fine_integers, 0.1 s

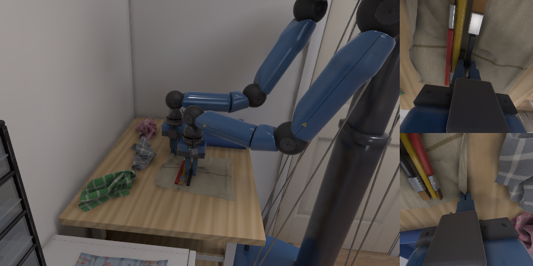R 550 -144 18, 0 0 -100, 99 -11 0, 1. L 473 2 17, -1 -1 -100, -99 11 1, 15. Base. Camera 480 828 583, -3 -90 -44, -100 0 6
55006,-14393,1849,23444,20892,-21,148,47294,221,1676,20857,-23363,8,1511,0,0,0

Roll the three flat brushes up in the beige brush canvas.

55013,-14393,1840,23437,20901,-24,0,47094,173,1644,20860,-23367,23,2729,-14,-1,0
